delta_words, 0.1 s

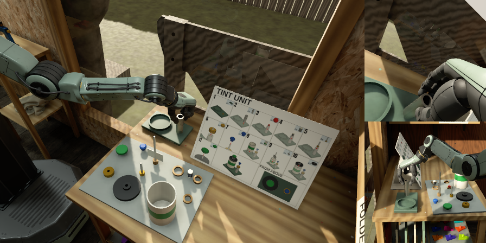R 25 670 705, 3 100 3, 73 -5 68, 20, tips 20 37 148, 31 76 149, 7 76 149, -14 52 67. Camera 770, 4 70 71, 100 -5 0

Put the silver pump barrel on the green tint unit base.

R down 1 away 1 cw 15 close 14t501523492i498489497m500488495r500500500
